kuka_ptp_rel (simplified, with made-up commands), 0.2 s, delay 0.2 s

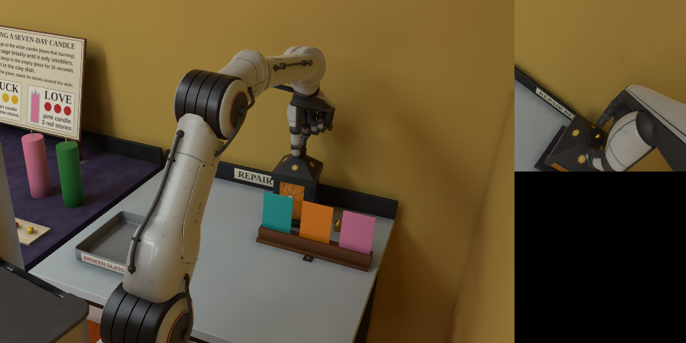R joints -5 27 73 -8 51 -23, 791 102 1079, 0 0 -100, 98 20 0, 29, tips 21 31 176, 22 102 178, 9 61 105, -14 57 94, -30 56 85. Torso joints 488. Base. Camera -410 -451 1667, 77 44 -45, 51 -86 4

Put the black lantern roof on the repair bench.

PTP_REL {A1 -0.02, A2 0.19, A3 -0.15, A4 0.00, A5 -0.04, A6 0.03}
GRIP(29.2)
